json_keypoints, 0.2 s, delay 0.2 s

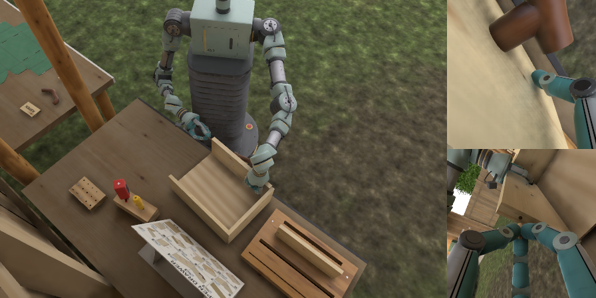R 452 -15 879, 60 79 -9, -5 -7 -100, 1, tips 0 -9 146, 7 3 146, -8 3 146. L 655 239 822, 1 0 -100, -80 60 -1, 13, tips 0 21 147, 7 -9 142, -7 -9 142. Base. Camera 1274 145 2141, -52 -5 -86, -13 99 2
{"right": {"points": [379.7, -110.6, 889.9, 452.4, -14.5, 889.6, 451.4, -16.1, 868.8], "thumb": [0.0, -9.4, 146.2], "index": [6.9, 3.2, 146.5], "middle": [-7.6, 3.3, 146.4]}, "left": {"points": [653.8, 239.0, 941.8, 641.5, 248.8, 821.7, 667.6, 229.1, 821.9], "thumb": [0.0, 20.7, 146.5], "index": [7.3, -8.5, 141.6], "middle": [-7.2, -8.5, 141.7]}, "base": [0.0, 0.0, 0.000]}

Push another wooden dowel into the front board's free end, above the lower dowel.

{"right": {"points": [380.1, -110.6, 889.7, 452.7, -14.6, 889.0, 451.7, -16.1, 869.0], "thumb": [0.0, -0.3, 141.4], "index": [-2.2, -3.7, 140.5], "middle": [1.7, -4.2, 140.4]}, "left": {"points": [653.6, 238.1, 926.0, 629.0, 256.9, 805.8, 679.4, 219.0, 806.1], "thumb": [0.0, -25.0, 110.1], "index": [-27.9, 16.4, 100.0], "middle": [27.7, 16.4, 99.4]}, "base": [0.0, -0.1, 0.000]}
